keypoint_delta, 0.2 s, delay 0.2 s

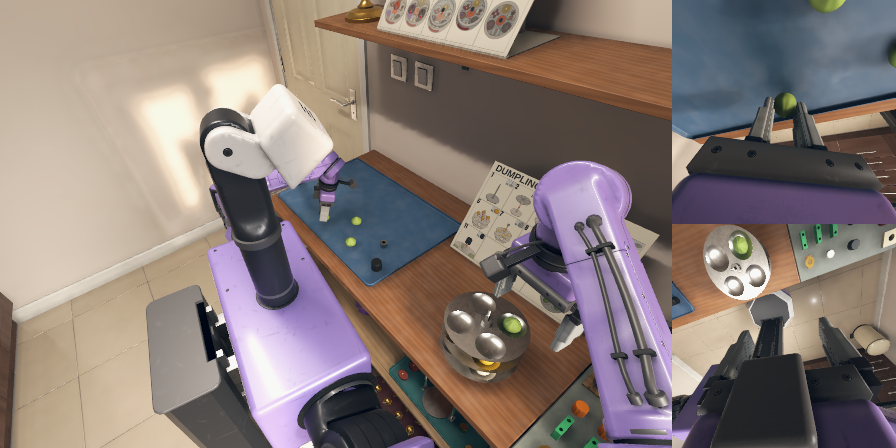R 239 465 304, 0 100 0, 43 0 -90, 94. L -128 812 985, -24 97 -1, 5 1 -100, 29. Base. Camera 863, -7 66 75, 99 10 0

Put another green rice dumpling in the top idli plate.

R500500500 L540429438503500501498500491 B500500500
